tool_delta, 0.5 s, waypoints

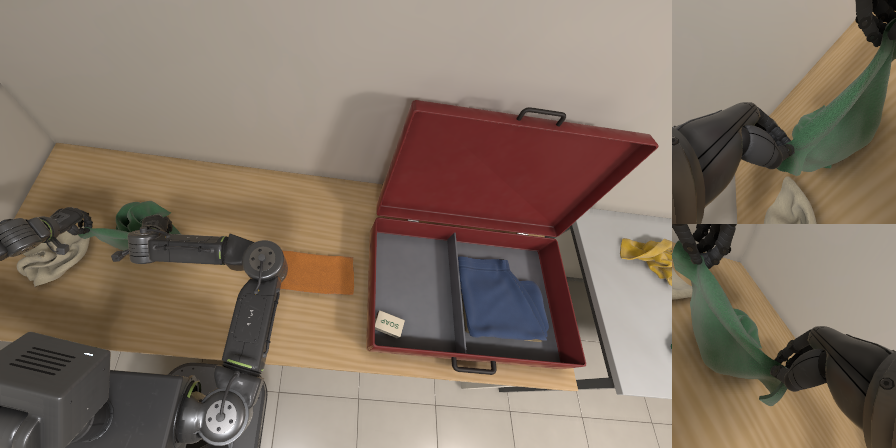R -402 980 428, -2 100 8, -29 -9 95, 0, tips 19 38 102, 21 51 106, 3 47 105, -11 42 103, -23 44 92. L -599 980 437, 2 100 8, -24 8 -97, 0, tips 14 -37 102, 14 -50 105, 3 -48 104, -11 -44 102, -23 -46 92. Base. Camera 1965, 11 89 45, 99 -12 0

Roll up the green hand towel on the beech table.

R444510428490499507500t498524486i496479491m501493497r500500500l500500500 L547461431510500499500t503477487i503519492m500506497r500499500l500499500 B500500500
